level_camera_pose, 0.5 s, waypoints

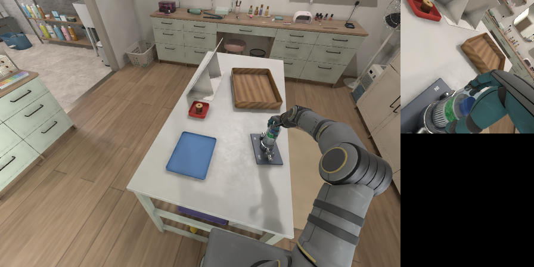R 342 613 568, 1 100 -2, -2 2 100, 60, tips 13 4 105, 18 77 106, 3 77 106. Base. Head 16 48. Camera 1554, 0 74 67, 100 0 0
R585653392501600498498502600060t500500500i500500500m500500500 B500500500 E500500

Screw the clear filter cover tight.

R587652392499600500480500598057t500499500i500495500m500495500
